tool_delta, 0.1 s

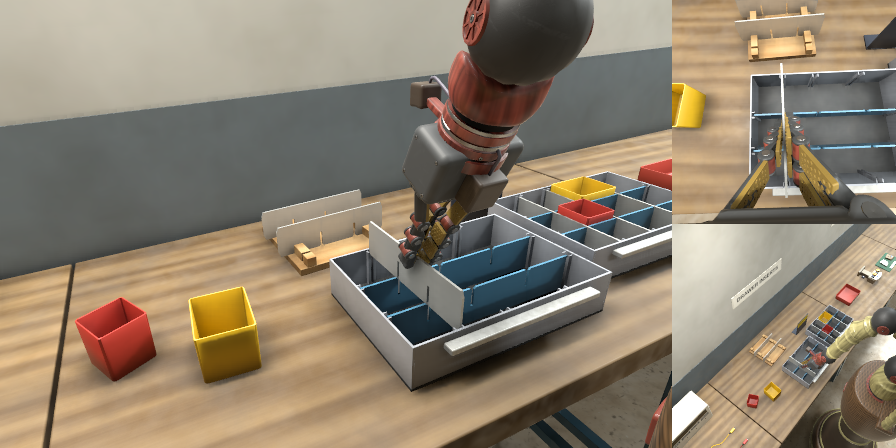R 81 261 459, -19 89 41, 91 0 42, 2. Camera 369, -2 43 90, 100 5 0

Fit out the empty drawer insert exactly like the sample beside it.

R491500516500500500498
